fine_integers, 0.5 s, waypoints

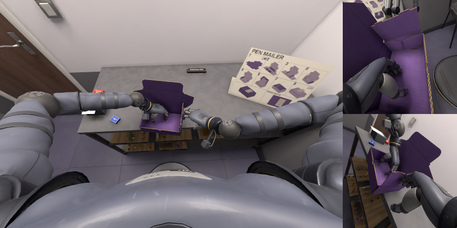R 371 -118 902, 20 17 -97, 73 63 26, 65, tips 15 8 125, 21 87 126, 4 89 125, -13 90 122, -27 89 109. L 436 51 822, -19 3 -98, -32 94 9, 51, tips 15 -13 125, 21 -81 125, 4 -79 125, -12 -82 121, -27 -82 110. Base. Head -3 60. Camera 114 -4 1460, 50 -2 -87, -5 -100 0
37113,-11795,90204,12464,27329,3585,6538,1512,762,12502,2088,8702,12562,407,8897,12535,-1275,9014,12194,-2675,8852,10931,43587,5091,82193,4894,-29135,-956,5143,1516,-1319,12458,2095,-8051,12504,421,-7874,12482,-1250,-8155,12149,-2711,-8244,10964,0,0,0,-517,10527

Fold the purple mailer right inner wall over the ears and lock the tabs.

38520,-11243,90053,9972,28716,3514,7071,1512,489,12434,2126,9228,12510,408,8943,12532,-1278,8840,12195,-2781,9112,10879,43322,5520,81272,4852,-29053,-1290,5404,1549,-1351,12457,2092,-8071,12506,401,-8370,12766,-1267,-8095,12158,-2714,-8253,10964,1,1,-1,-528,10520
